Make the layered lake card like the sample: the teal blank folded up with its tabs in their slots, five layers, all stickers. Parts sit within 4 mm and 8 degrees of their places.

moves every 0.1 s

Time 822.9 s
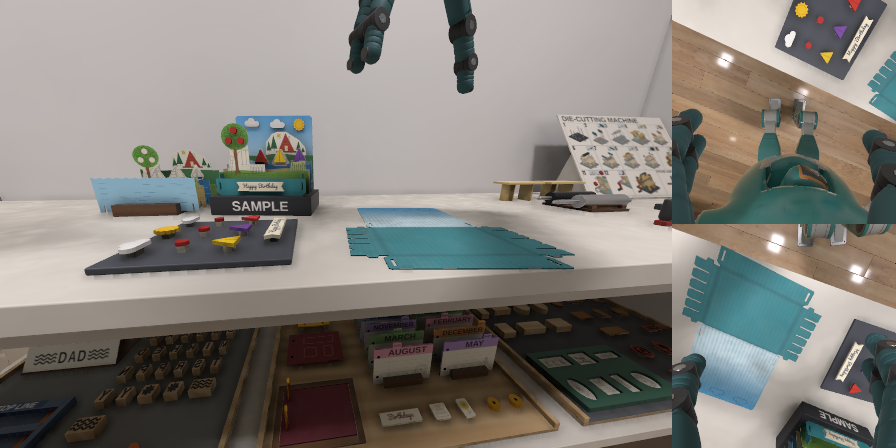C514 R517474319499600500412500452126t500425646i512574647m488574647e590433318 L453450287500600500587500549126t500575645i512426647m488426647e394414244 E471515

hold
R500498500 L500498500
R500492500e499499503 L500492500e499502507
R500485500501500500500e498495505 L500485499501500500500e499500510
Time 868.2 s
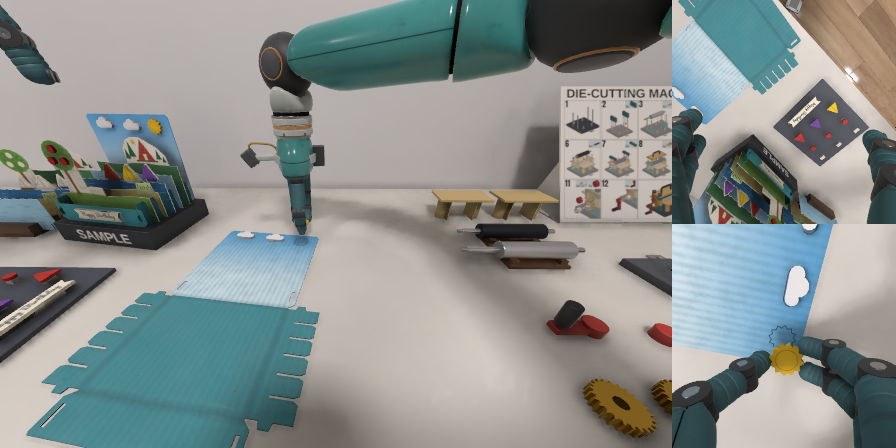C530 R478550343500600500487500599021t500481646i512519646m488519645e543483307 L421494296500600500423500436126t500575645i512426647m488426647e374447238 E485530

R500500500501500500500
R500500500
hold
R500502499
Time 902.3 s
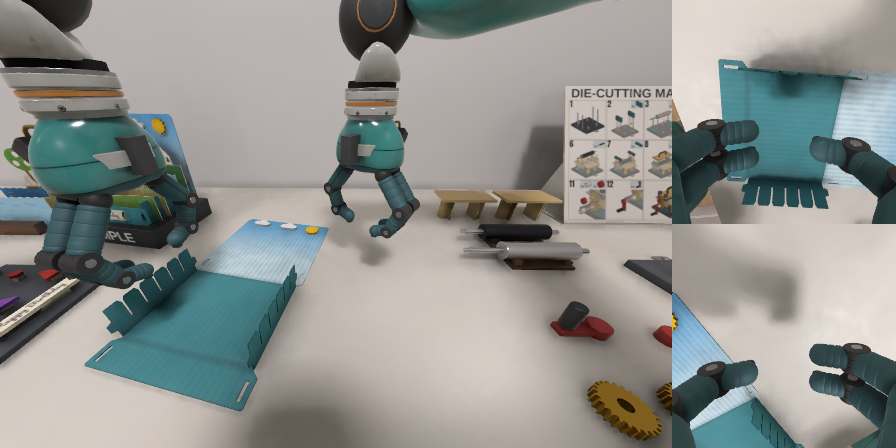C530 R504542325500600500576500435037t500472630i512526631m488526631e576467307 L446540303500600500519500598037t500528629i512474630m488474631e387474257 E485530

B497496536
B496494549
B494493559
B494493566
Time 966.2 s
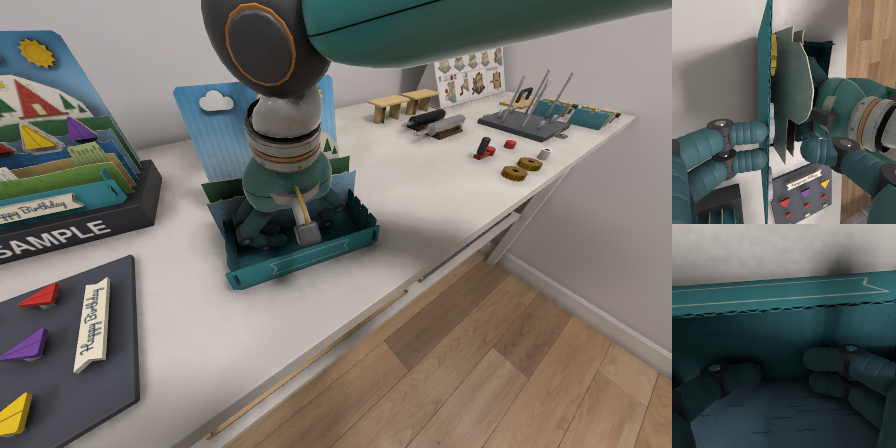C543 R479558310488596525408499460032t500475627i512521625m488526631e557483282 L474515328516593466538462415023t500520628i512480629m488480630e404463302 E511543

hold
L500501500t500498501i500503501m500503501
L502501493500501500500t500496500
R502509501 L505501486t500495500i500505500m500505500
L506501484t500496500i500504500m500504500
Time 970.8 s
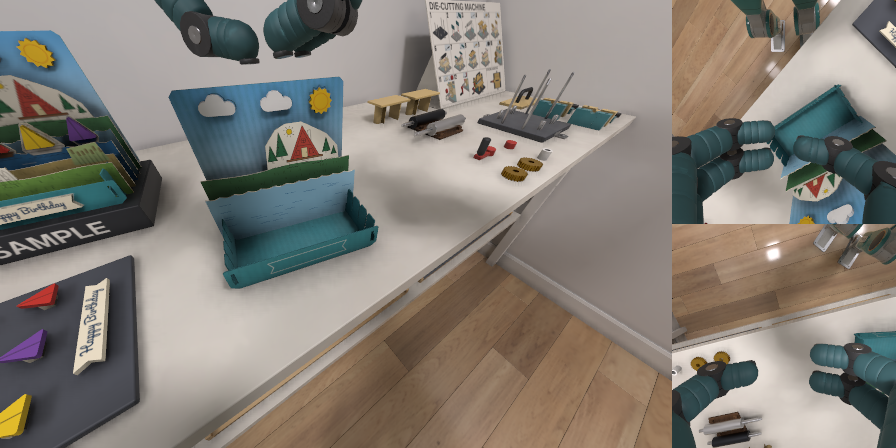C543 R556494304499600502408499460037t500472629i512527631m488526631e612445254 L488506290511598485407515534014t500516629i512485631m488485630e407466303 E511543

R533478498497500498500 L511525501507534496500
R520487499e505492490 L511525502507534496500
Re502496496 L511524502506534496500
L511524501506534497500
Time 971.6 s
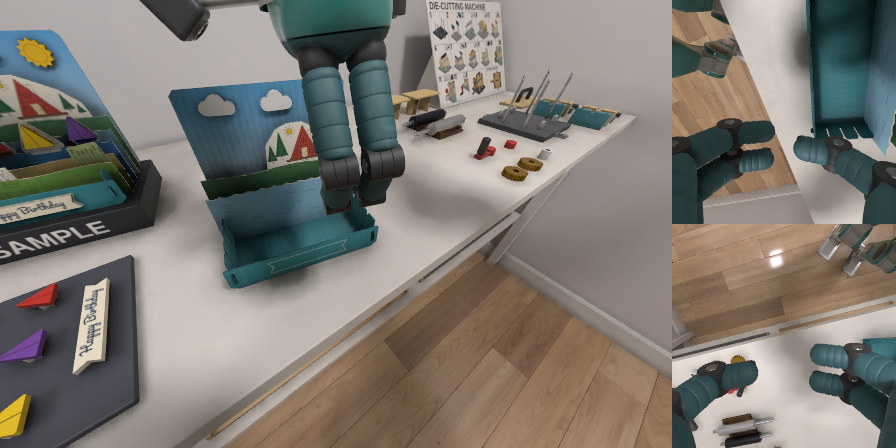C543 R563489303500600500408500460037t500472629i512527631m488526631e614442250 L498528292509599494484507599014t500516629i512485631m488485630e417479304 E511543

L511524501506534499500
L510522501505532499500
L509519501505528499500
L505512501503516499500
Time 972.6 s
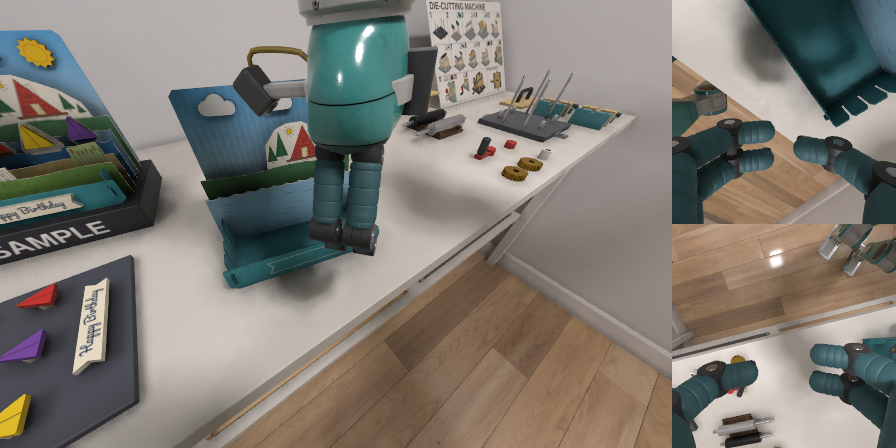C543 R563489303500600500408500460037t500472629i512527631m488526631e614442250 L502537292508600498530499595014t500516629i512485631m488485630e422482304 E511543

R500499501
hold
hold
hold
B500500503
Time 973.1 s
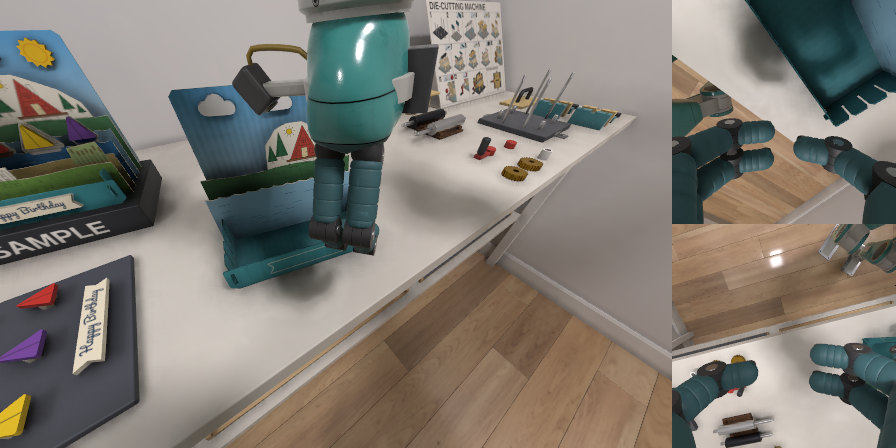C543 R563489304500600500408500461037t500472629i512527631m488526631e614442250 L502537292508600498530499596014t500516629i512485631m488485630e422482304 E511543

B500500510
B500500521
B499500533
B499500544
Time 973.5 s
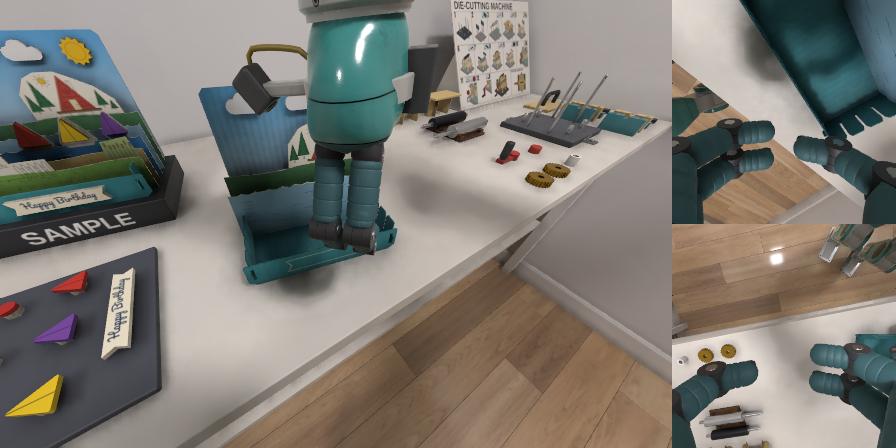C543 R563489304500600500408500460037t500472629i512527631m488526631e615442248 L502537292508600498530499596014t500516629i512485631m488485630e424482305 E511543

L500499500 B499500553
B500500561
B500500567
B499500572
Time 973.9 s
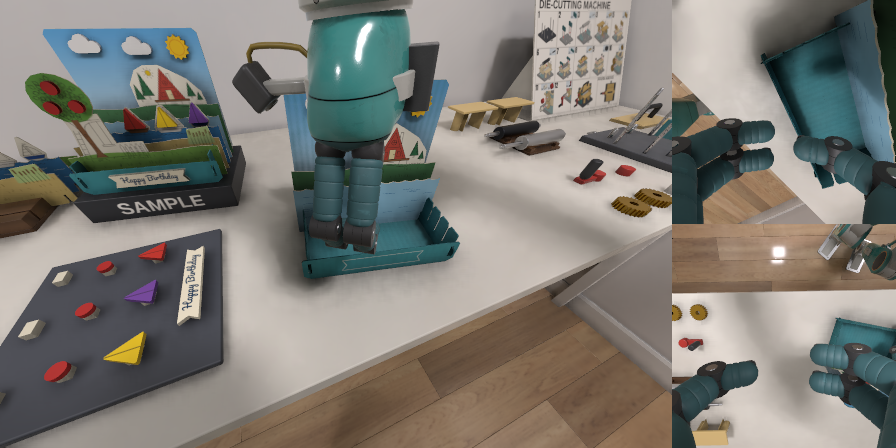C543 R563489304500600500408500461037t500472629i512527631m488526631e615442246 L502537292508600498530499596014t500516629i512485631m488485630e425482306 E511543

B499500576
B499500577
B499500577
B499500576
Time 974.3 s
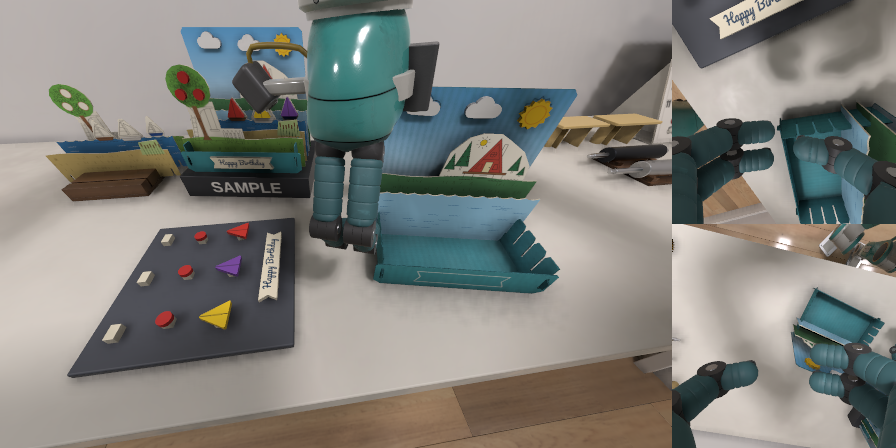C543 R563489304500600500408500460037t500472629i512527631m488526631e615442246 L502537292508600498530499596014t500516629i512485631m488485630e425482306 E511543

B499500572
B499500566
B499500560
B499500553
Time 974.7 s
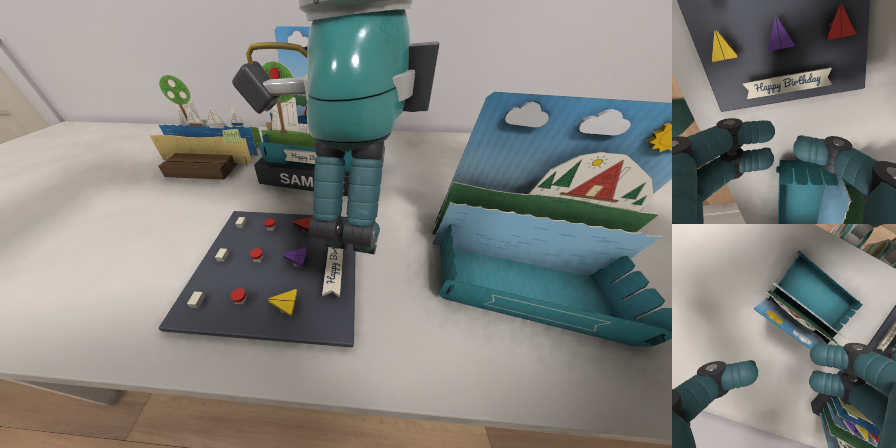C543 R563489304500600500408500461037t500472629i512527631m488526631e615442247 L502537292508600498530499596014t500516629i512485631m488485630e424482305 E511543

B500500543
B500500532
B500500521
B500500511
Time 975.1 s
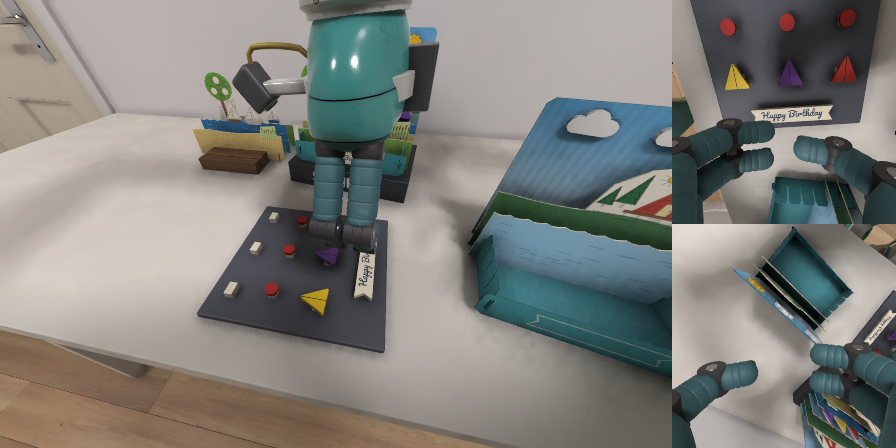C543 R563489304500600500408500461037t500472629i512527631m488526631e614442249 L502537292508600498530499596014t500516629i512485631m488485630e423482304 E511543

hold
hold
hold
Lt500504504i500497503m500496504
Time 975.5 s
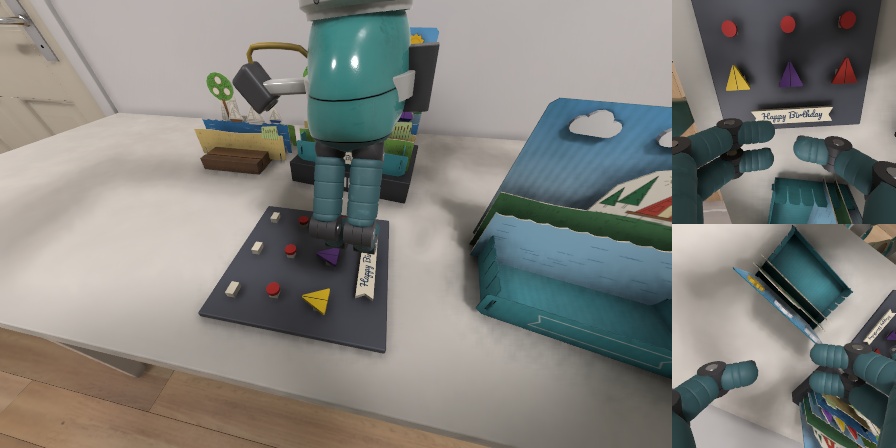C543 R563489304500600500408500460037t500472629i512527631m488526631e614442250 L502537292508600498530499596014t500516629i512485631m488485630e422482304 E511543

Lt500518513i500482513m500482513
Lt500540518i500460518m500460518
Lt500549512i500453512m500453512
Lt500538504i500460503m500460503
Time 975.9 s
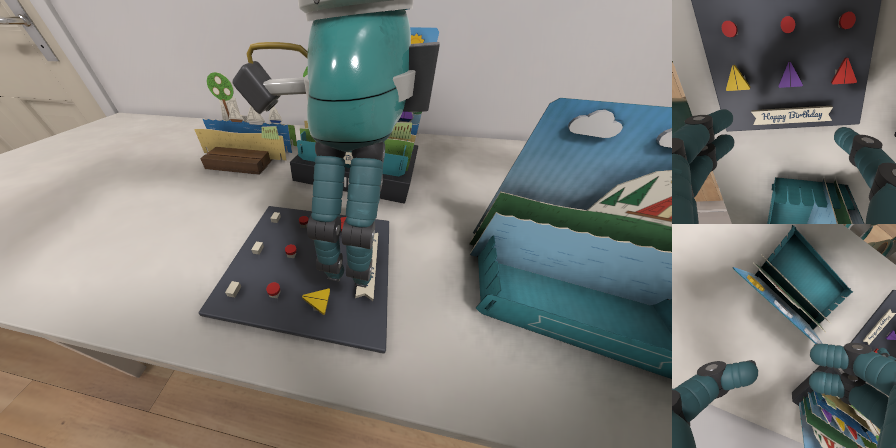C543 R563489304500600500408500460037t500472629i512527631m488526631e614442250 L502537292508600498530499596100t500559648i512443649m488443649e422482304 E511543

Lt500523497i500477498
Li500489498m500489498
hold
hold
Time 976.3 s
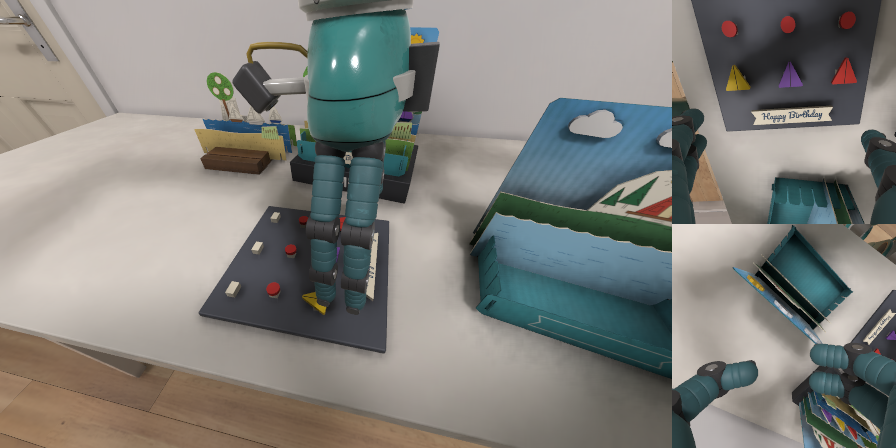C543 R563489304500600500408500461037t500472629i512527631m488526631e614442250 L502537292508600498530499596126t500574645i512427647m488426647e422482304 E511543

L503501503t500499501i500501500m500501500
L506502505500499499500t500493500i500509500m500510500
Lt500494500i500510500m500511500
Li500503499m500504499
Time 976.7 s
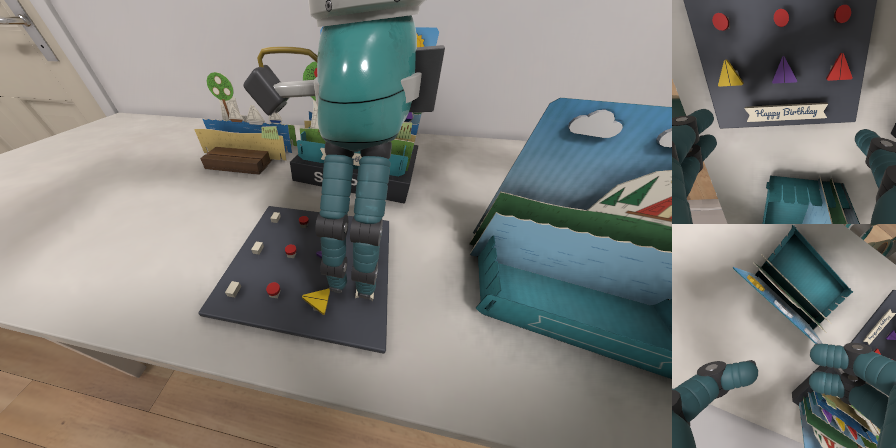C543 R563489304500600500408500461037t500472629i512527631m488526631e614442250 L503537294509600498529499596115t500568646i512436647m488436647e423482304 E511543

Lt500497500i500502499m500502499
L500500500t500497500
Lt500497500i500502500
L500502501t500497501i500503501m500504501
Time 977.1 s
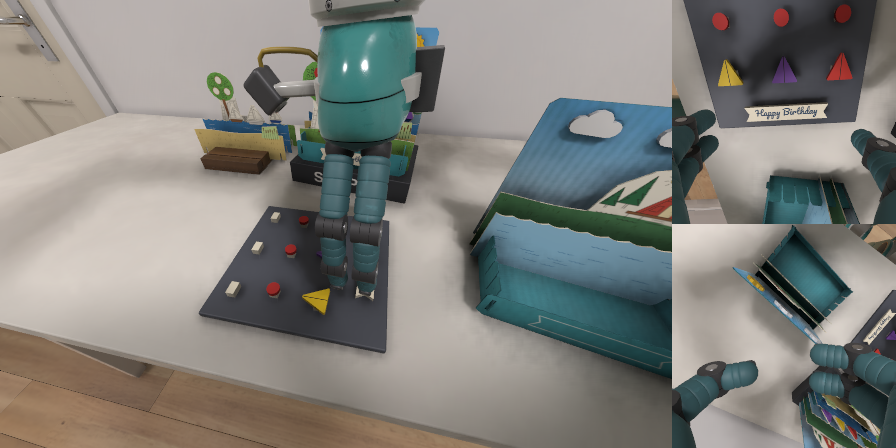C543 R563489304500600500408500461037t500472629i512527631m488526631e614442250 L504537294509600498529499596111t500565646i512437647m488437646e423483304 E511543

L499510502t500499500i500501500m500500501
L498520503
L499524502m500499500
L499524501501501501500i500499500
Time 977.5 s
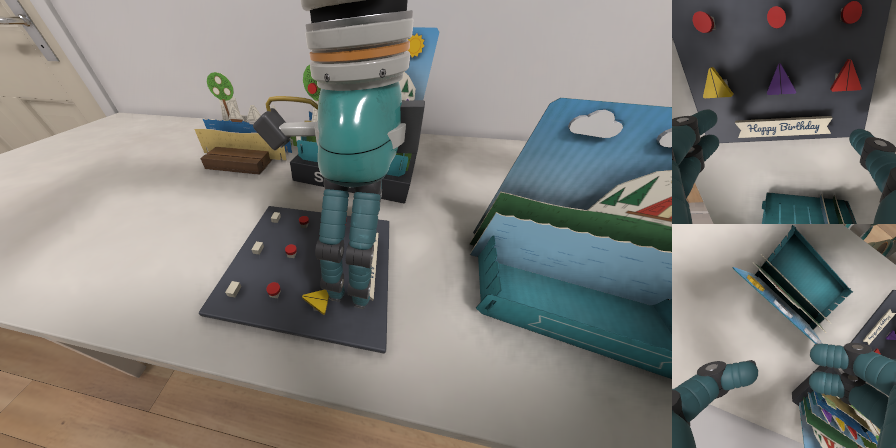C543 R563489304500600500408500461037t500472629i512527631m488526631e614442250 L503546295508600498529499596110t500564646i512438647m488437647e422486303 E511543

L500520501
L500514500500500500500
L500507500
hold
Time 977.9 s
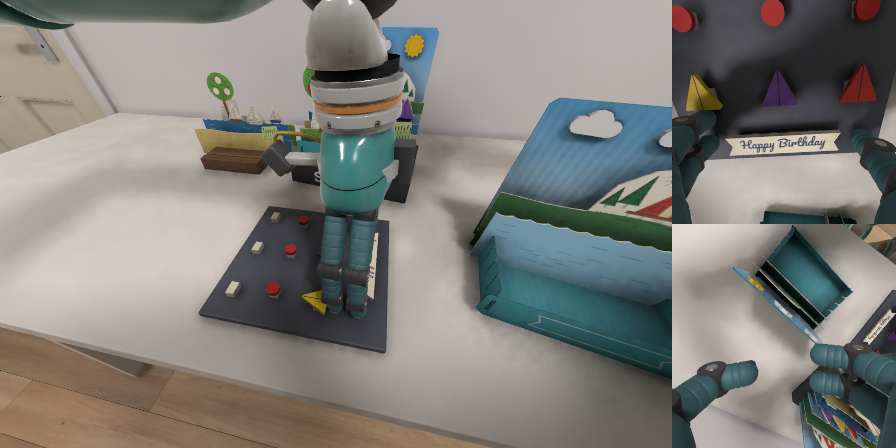C543 R563489304500600500408500460037t500472629i512527631m488526631e614442250 L503551295508600499529499596110t500564646i512437647m488437647e423489302 E511543

hold
Lt500496500i500504500m500503500
Lt500489500i500511500m500510500
Lt500497500i500502500m500501500
Li500501500m500501500
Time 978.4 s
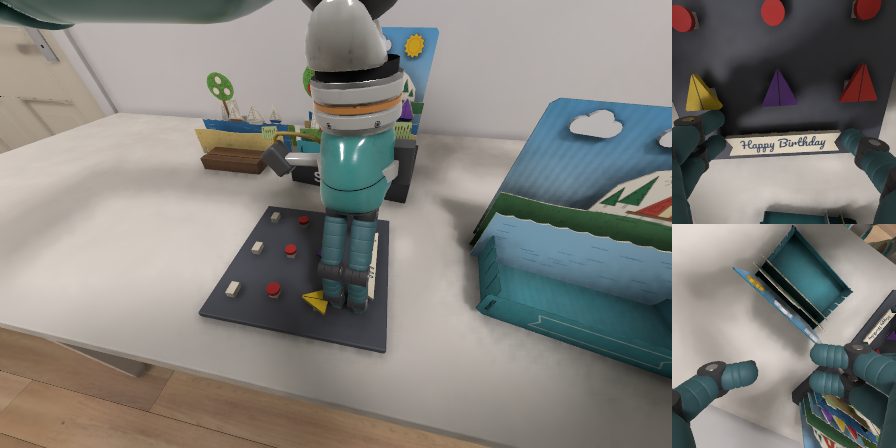C543 R563489304500600500408500461037t500472629i512527631m488526631e614442250 L503551295508600499529499596099t500558646i512443647m488442647e423489302 E511543

Lt500501500i500504500m500503500
Lt500498500i500504500m500503500
Lt500496500i500504500m500503500
Lt500496500i500502500m500503500
hold
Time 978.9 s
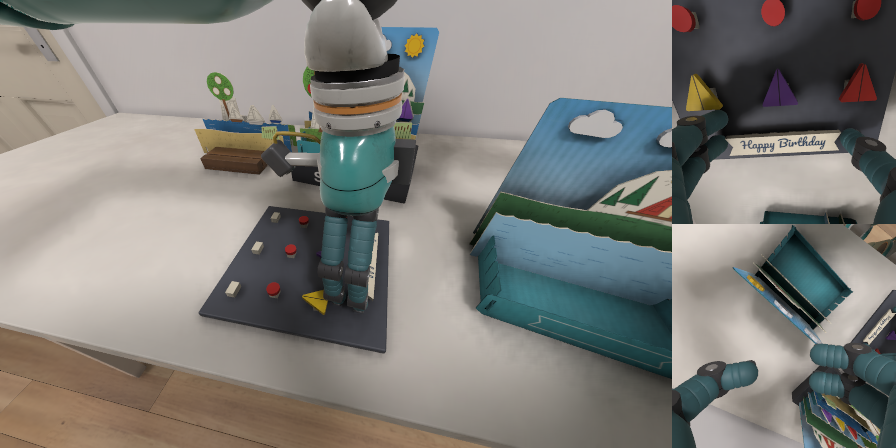C543 R563489304500600500408500461037t500472629i512527631m488526631e614442250 L503551295508600499529499596093t500556646i512447647m488445647e422489302 E511543

Lt500499500i500502500m500501500
Lt500495500i500504500m500504500
Lt500492501i500506501m500506501
hold
Lt500491500i500506500m500509500
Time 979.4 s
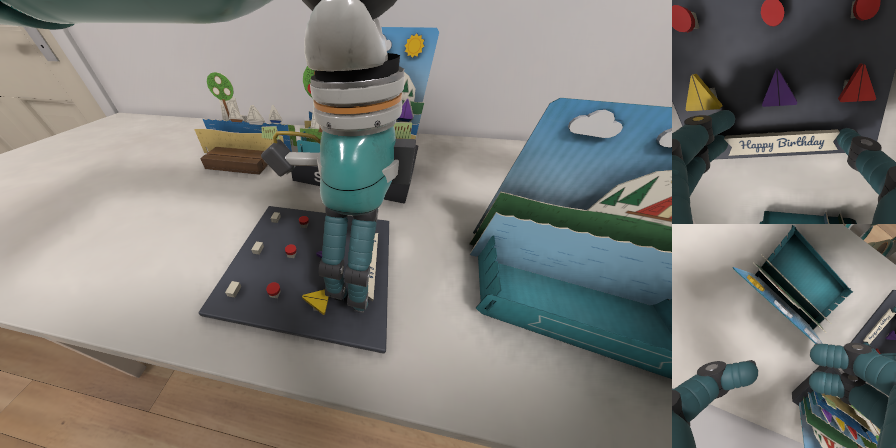C543 R563489304500600500408500461037t500472629i512527631m488526631e614442250 L503551295508600499529499596088t500553646i512452648m488445647e422489302 E511543

Lm500510500
L500498500m500511500
L500494500t500495500i500500499m500508500
L500487500t500497500i500498500m500506500
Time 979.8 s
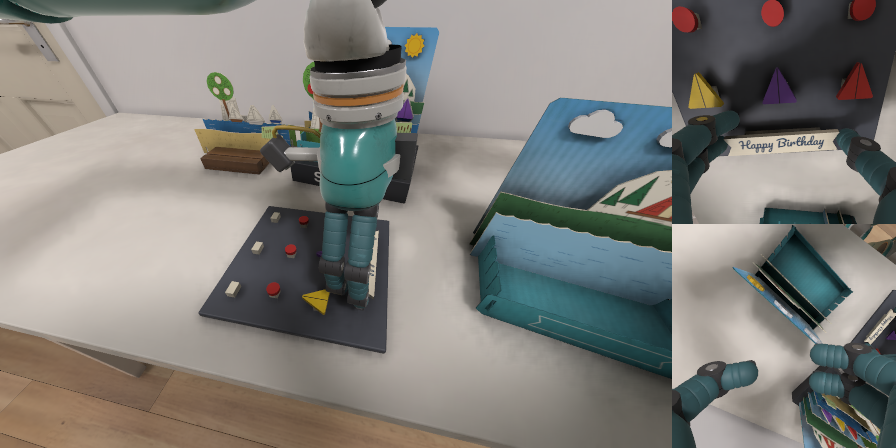C543 R563489304500600500408500461037t500472629i512527631m488526631e614442250 L503549295508600499529499596086t500553646i512456647m488445646e423489302 E511543

L500483500t500498500i500497500
L500479500t500499500i500496500m500505500
L500477500m500504501
L500485500t500499500
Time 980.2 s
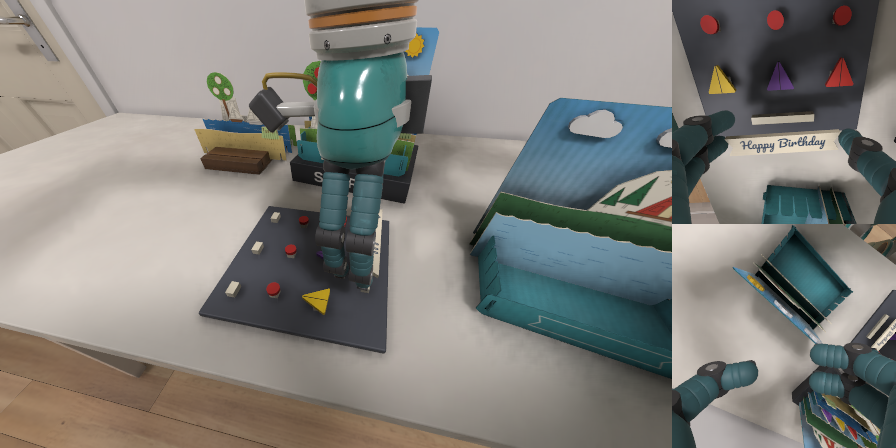C543 R563489304500600500408500461037t500472629i512527631m488526631e614442250 L503540295508600499529499596089t500554645i512452647m488445646e423484303 E511543

Li500498500
L500500500t500499500m500503500
L500500500
L500498500
L500488500
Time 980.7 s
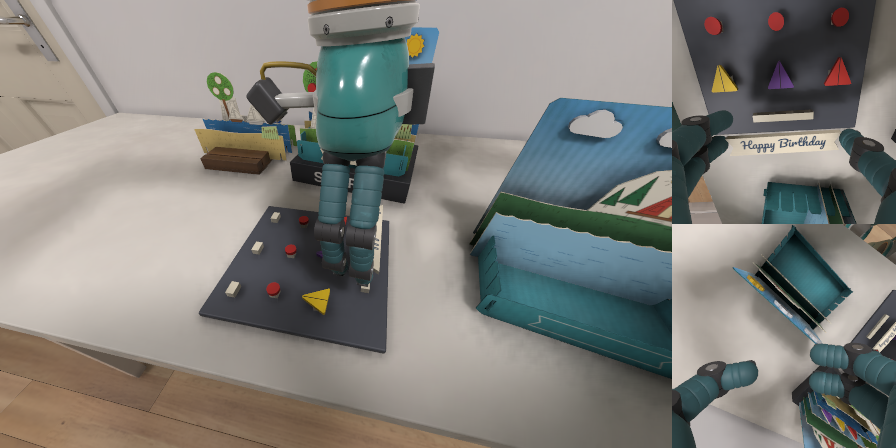C543 R563489304500600500408500461037t500472629i512527631m488526631e614442250 L503539295508600498529499596090t500555645i512451647m488445646e423483304 E511543

L500477500
L500472500i500499500
L500474500
L500484500t500499500
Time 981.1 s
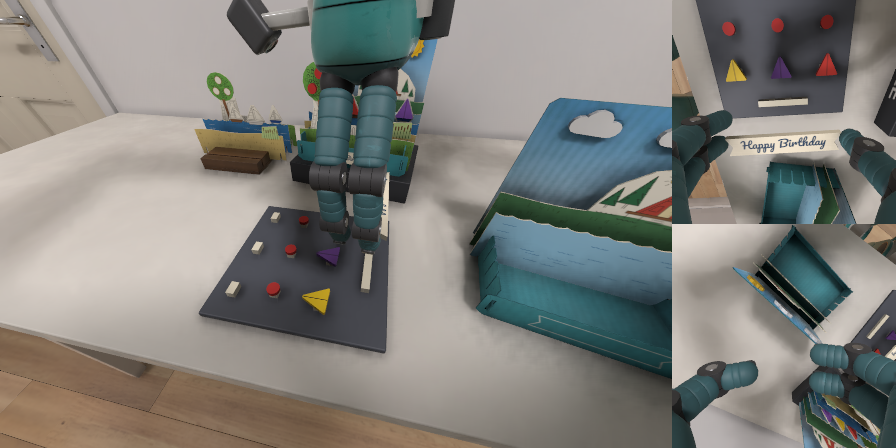C543 R563489304500600500408500461037t500472629i512527631m488526631e614442250 L503527295508600499529499596090t500555645i512450647m488445646e423477305 E511543

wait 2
Lm500502500
L500499500
B500498501
L500500500 B499496502
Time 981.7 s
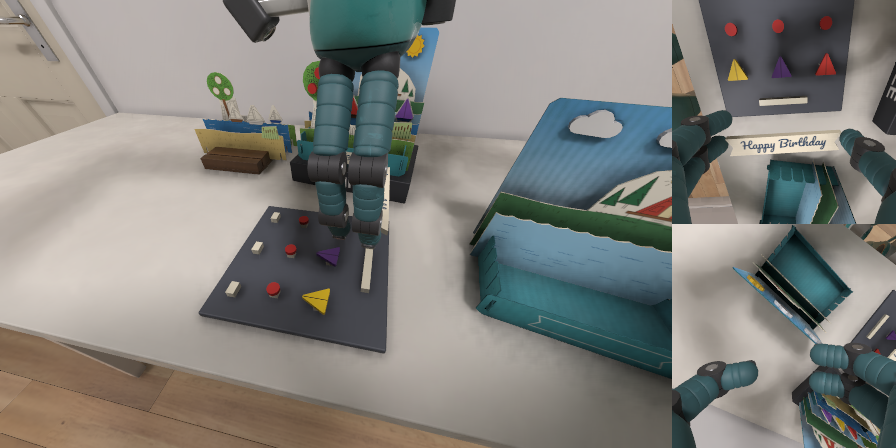C543 R563489304500600500408500461037t500472629i512527631m488526631e614442250 L503527295508600498529499596091t500555645i512450647m488445646e423477305 E511543

B498493503
B497490504
B497486504
B496483505
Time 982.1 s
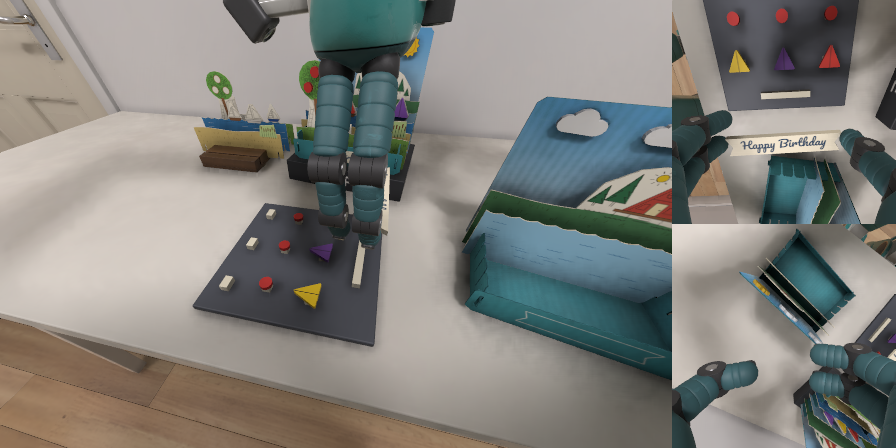C543 R563489304500600500408500461037t500472629i512527631m488526631e614442250 L503527295508600498529499596091t500555645i512450647m488445646e423477305 E511543

B496481506
B495479507
B494476508
B494473509
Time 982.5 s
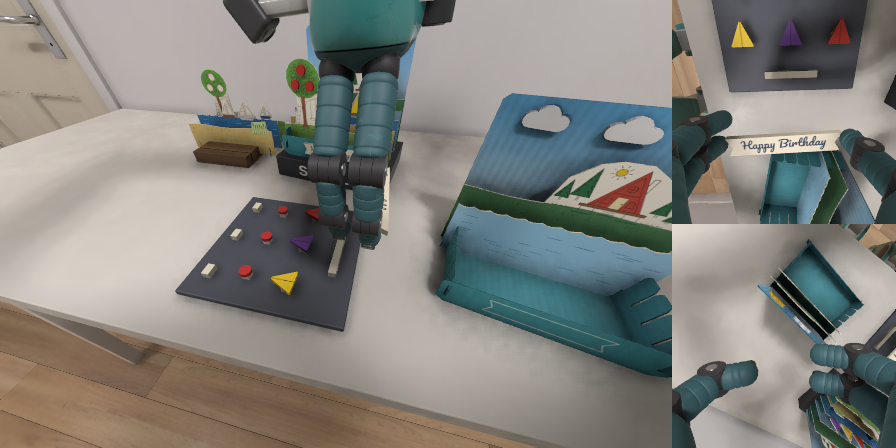C543 R563489304500600500408500461037t500472629i512527631m488526631e614442250 L503527295508600498529499596091t500555645i512450647m488445646e423477305 E511543

B494471510
B493470510
B493468511
B492466511
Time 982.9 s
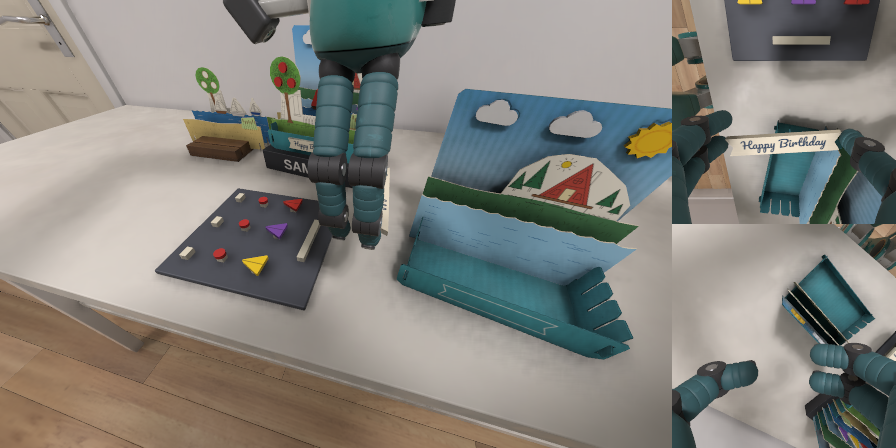C543 R563489304500600500408500461037t500472629i512527631m488526631e614442250 L503527295508600498529499596091t500555645i512450647m488445646e423477305 E511543

B492464512
B492463512
B491462513
B491462513
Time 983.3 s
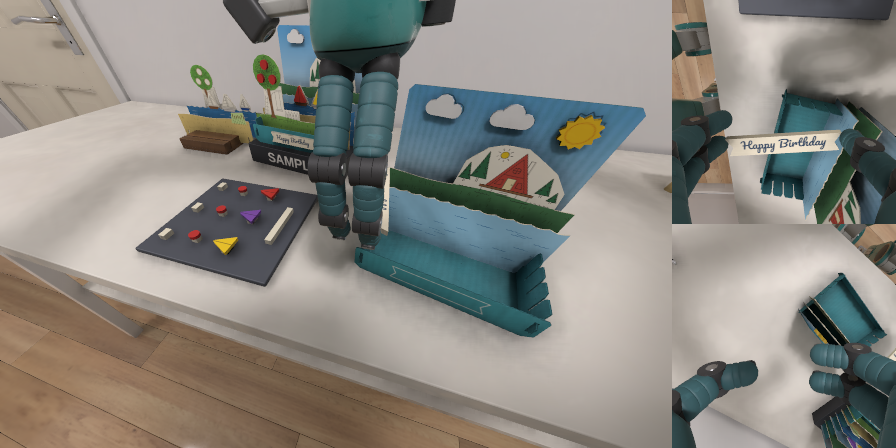C543 R563489304500600500408500461037t500472629i512527631m488526631e614442250 L503527295508600498529499596091t500555645i512450647m488445646e423477305 E511543

B491461513
B491461513
B491461513
B492461513
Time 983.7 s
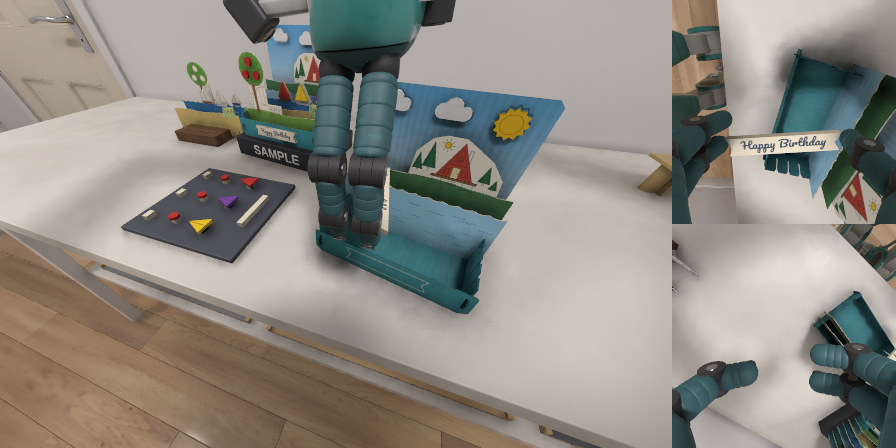C543 R563489304500600500408500461037t500472629i512527631m488526631e614442250 L503527295508600498529499596091t500555645i512450647m488445646e423477305 E511543

B492461513
B491462513
B491463512
B492464512
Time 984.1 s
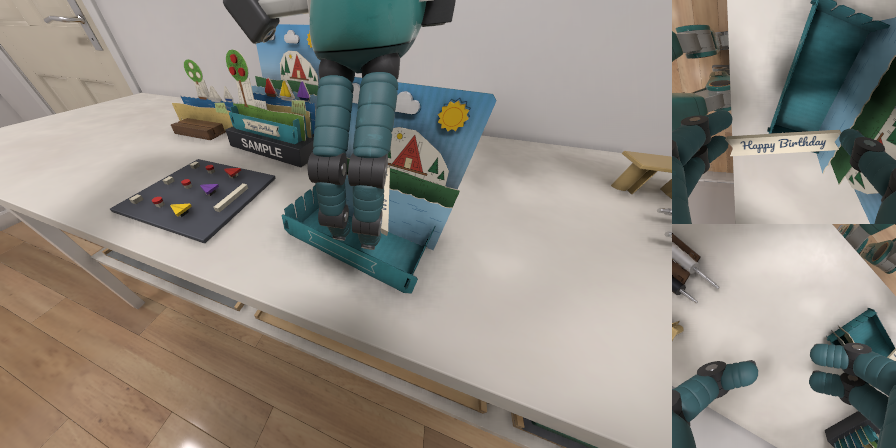C543 R563489304500600500408500461037t500472629i512527631m488526631e614442250 L503527295508600498529499596091t500555645i512450647m488445646e423477305 E511543

B492465511
B493467511
B493469510
B493471510
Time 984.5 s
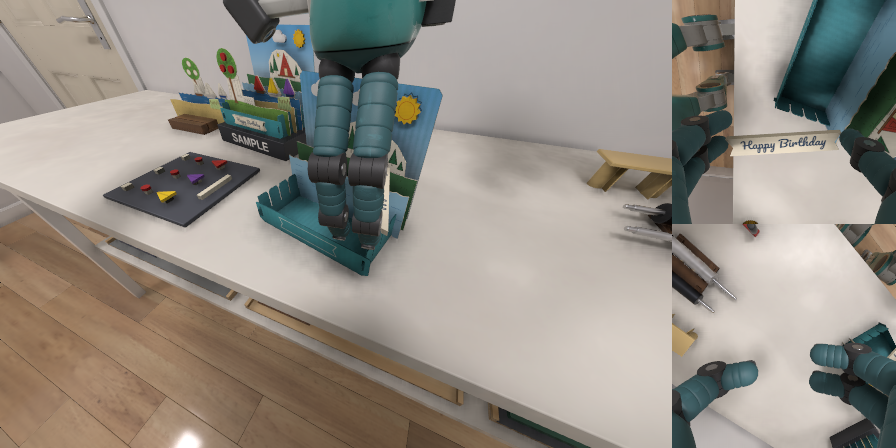C543 R563489304500600500408500460037t500472629i512527631m488526631e614442250 L503527295508600498529499596091t500555645i512450647m488445646e423477305 E511543

B494473509
B494475508
B495477507
B495480507
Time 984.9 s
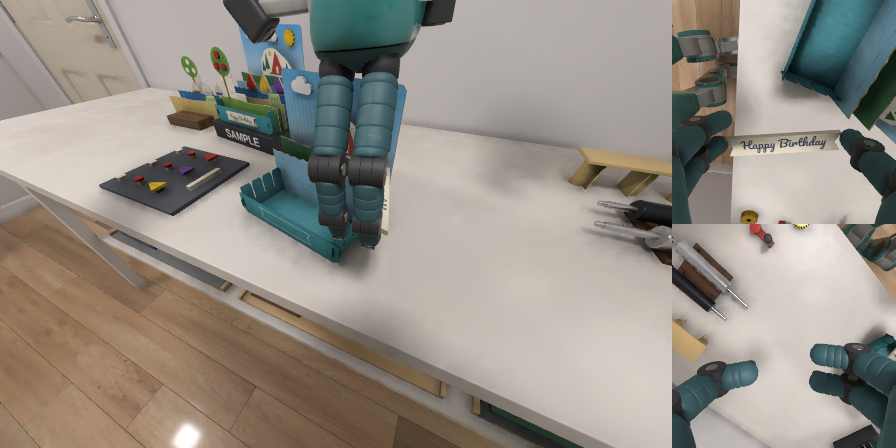C543 R563489304500600500408500460037t500472629i512527631m488526631e614442250 L503527295508600498529499596091t500555645i512450647m488445646e423477305 E511543

B496483506
B497486505
B497489504
B498491503
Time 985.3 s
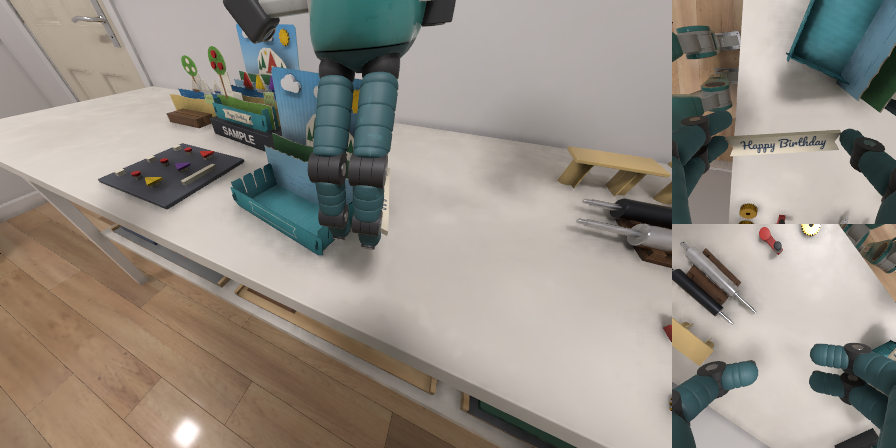C543 R563489304500600500408500460037t500472629i512527631m488526631e614442250 L503527295508600498529499596091t500555645i512450647m488445646e423477305 E511543

B499494502
hold
hold
hold
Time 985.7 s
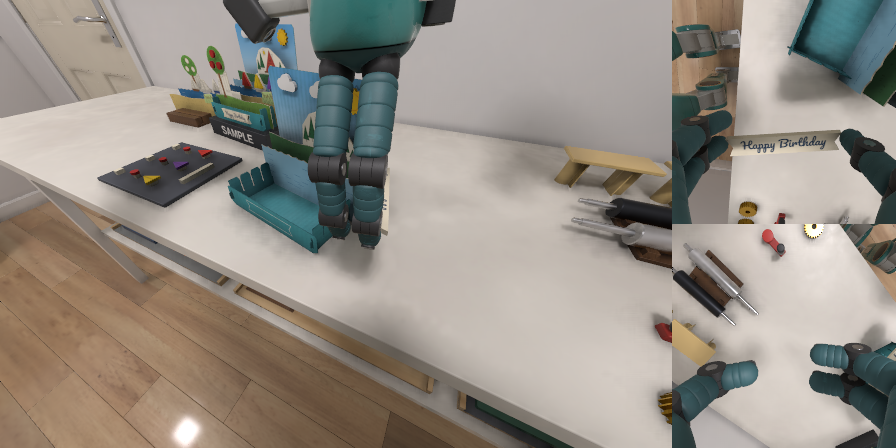C543 R563489304500600500408500460037t500472629i512527631m488526631e614442250 L503527295508600498529499596091t500555645i512450647m488445646e423477305 E511543

hold
hold
L488490508500500501500
L474479516
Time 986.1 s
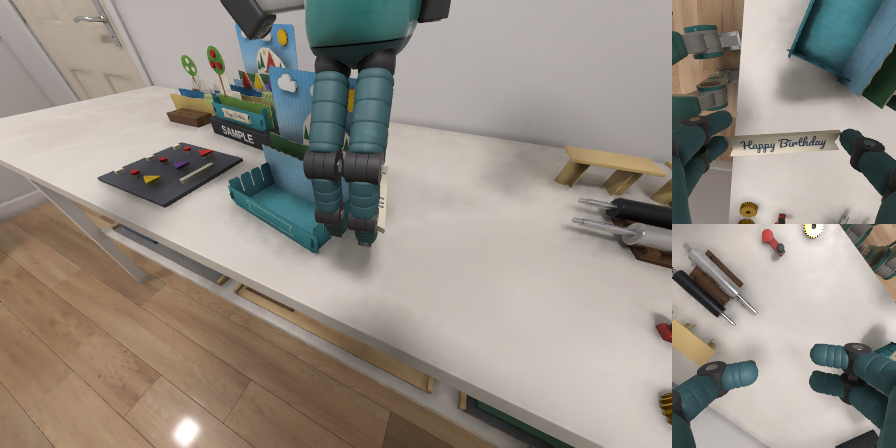C543 R563489304500600500408500461037t500472629i512527631m488526631e614442250 L501525296508600498529499596091t500555645i512450647m488445646e421475305 E511543

L466472521501500502500
L464470522
L464469523500500502500
L463470523500500503500
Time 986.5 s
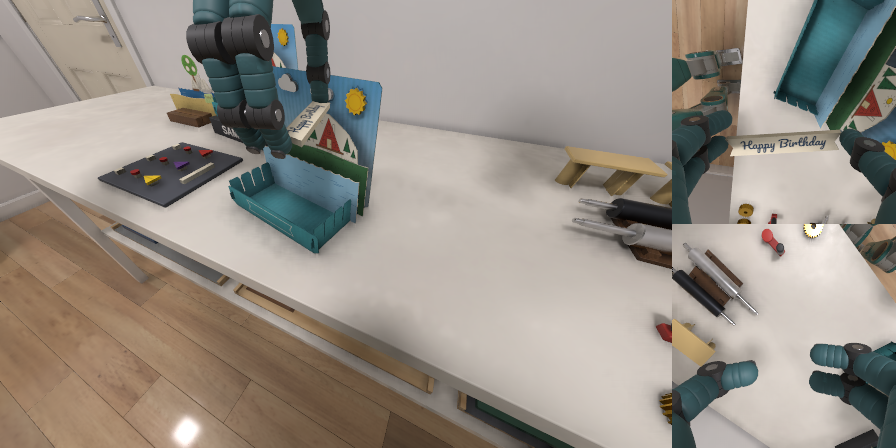C543 R563489304500600500408500460037t500472629i512527631m488526631e614442250 L486512305506600499529499596091t500555645i512450647m488445646e408467303 E511543

L463470523501500503500
L464470523501500502500
L463470523500500502500
L463470522500500503500e478471486
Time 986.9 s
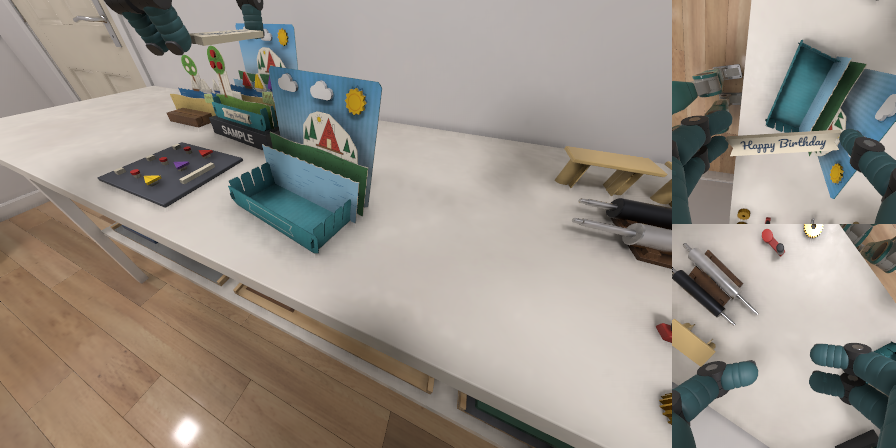C543 R563489304500600500408500461037t500472629i512527631m488526631e614442250 L469499316503600499529500596091t500555645i512450647m488445646e396458298 E511543

L467472521e482471487
L472475518501500502500
L483487510
L494494504
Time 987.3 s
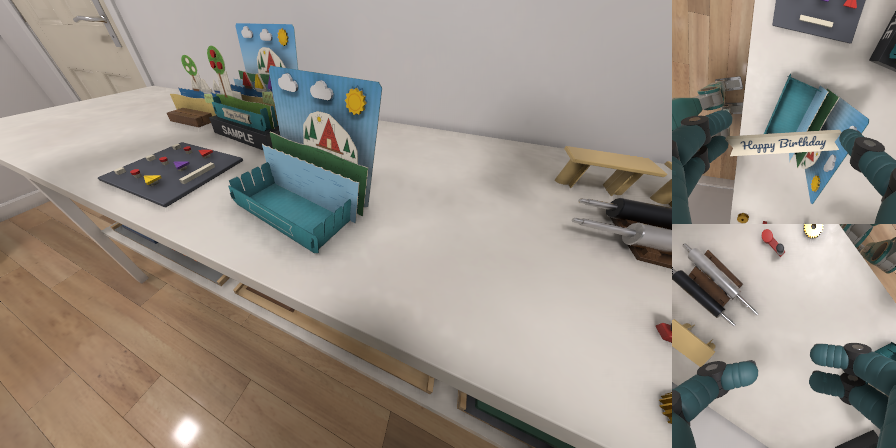C543 R563489304500600500408500460037t500472629i512527631m488526631e614442250 L457489323500600500529500596091t500555645i512450647m488445646e390450294 E511543

hold
hold
hold
hold
Le500495499
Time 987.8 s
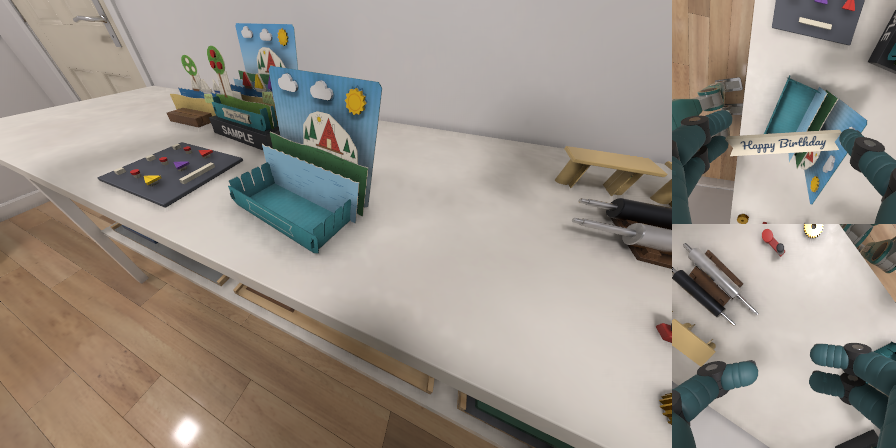C543 R563489304500600500408500460037t500472629i512527631m488526631e614442250 L457489323500600500529500596091t500555645i512450647m488445646e390450294 E511543

Le499487497
L501500500e498482495
Le499481495
Le499480494
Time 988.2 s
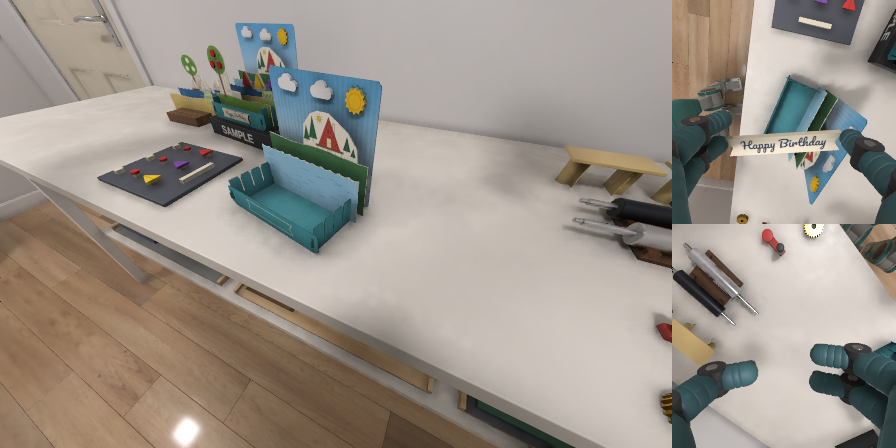C543 R563489304500600500408500460037t500472629i512527631m488526631e614442250 L457489323500600500529500596091t500555645i512450647m488445646e389443292 E511543

Le500482494
hold
hold
hold
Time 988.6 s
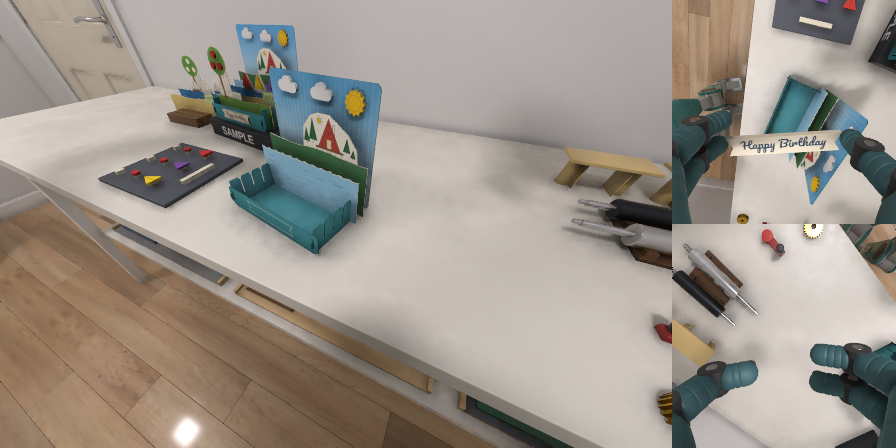C543 R563490304500600500408500461037t500472629i512527631m488526631e614442250 L457489323500600500529500596091t500555645i512450647m488445646e389439290 E511543

hold
hold
hold
B500501500
B499504498
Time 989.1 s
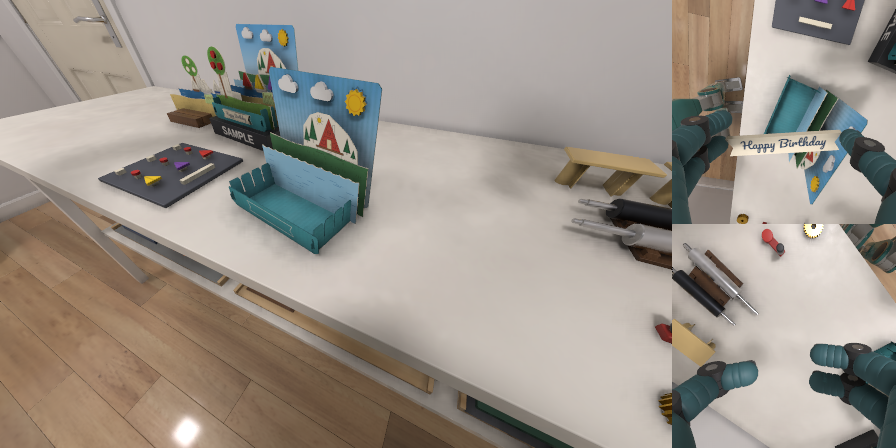C543 R563489304500600500408500460037t500472629i512527631m488526631e614442250 L457489323500600501529500596091t500555645i512450647m488445646e389439290 E511543

B497508497
B496511496
B494514494
B493518493
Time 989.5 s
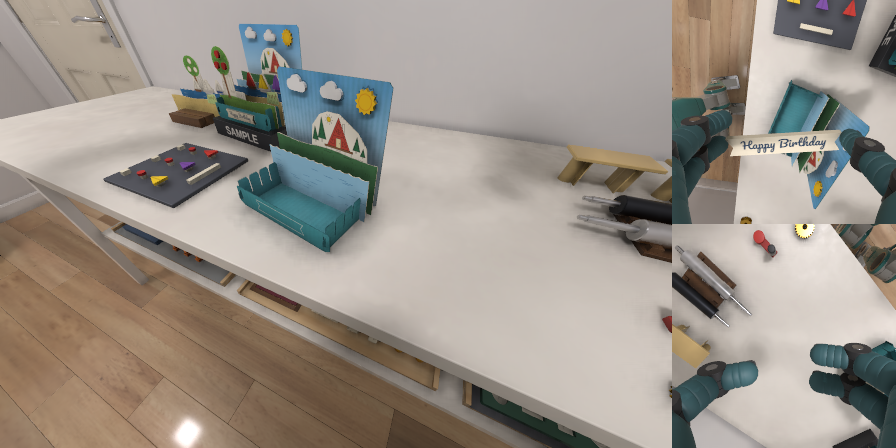C543 R563489304500600500408500461037t500472629i512527631m488526631e615442250 L457489323500600500529500596091t500555645i512450647m488445646e390439290 E511543

B492521492
B492524491
B491526489
B489529488
